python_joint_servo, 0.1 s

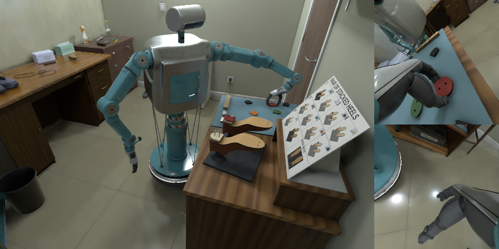R joints 31 51 -116 77 -15 -32 113, 107 -384 426, -49 -14 -86, 86 4 -50, 96, tips 15 -12 123, 21 106 124, 4 106 125. L joints 63 75 -75 42 119 -101 -154, 311 616 762, 0 0 -100, 42 91 0, 48, tips 15 -13 124, 24 -76 125, 6 -76 125. Torso joints 219. Base. Camera 1255 -525 1476, -75 37 -55, 44 90 1
right.servo_j([0.536, 0.885, -2.032, 1.350, -0.254, -0.555, 1.972])
right.gripper.move(0.096)
right.move_thumb(0.015, -0.012, 0.123)
right.move_index(0.021, 0.106, 0.124)
right.move_middle(0.004, 0.106, 0.125)
left.servo_j([1.097, 1.316, -1.315, 0.730, 2.068, -1.760, -2.684])
left.gripper.move(0.048)
left.move_thumb(0.015, -0.013, 0.124)
left.move_index(0.024, -0.076, 0.125)
left.move_middle(0.006, -0.076, 0.125)
torso.move(0.219)
base.move(0.000, 0.000, 0.000)

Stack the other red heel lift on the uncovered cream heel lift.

right.servo_j([0.535, 0.886, -2.032, 1.350, -0.257, -0.555, 1.974])
left.servo_j([1.115, 1.361, -1.300, 0.806, 2.065, -1.775, -2.638])
left.gripper.move(0.033)
left.move_thumb(0.015, -0.019, 0.124)
left.move_index(0.024, -0.074, 0.125)
left.move_middle(0.006, -0.074, 0.125)
